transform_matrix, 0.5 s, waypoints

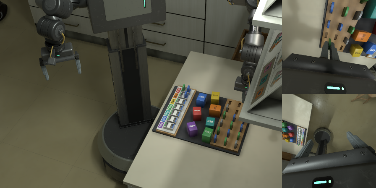R 542 -327 521, 0 0 -100, 0 -100 0, 110. L 517 447 114, 0 0 -100, -58 -81 0, 7. Base. Camera 1781 -226 1606, -69 10 -71, 22 97 -7
right matrix: 1.000 0.000 -0.001 0.542 0.000 -1.000 0.000 -0.327 -0.001 0.000 -1.000 0.521; gripper: 0.110
left matrix: 0.811 -0.585 0.002 0.517 -0.585 -0.811 -0.001 0.447 0.003 -0.001 -1.000 0.114; gripper: 0.007
base: 0.000 0.000 0.000

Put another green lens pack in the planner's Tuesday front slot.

right matrix: 1.000 0.000 0.000 0.542 0.000 -1.000 0.000 -0.327 0.000 0.000 -1.000 0.521
left matrix: 0.812 -0.584 -0.002 0.396 -0.584 -0.812 -0.001 0.287 -0.001 0.002 -1.000 0.122; gripper: 0.000
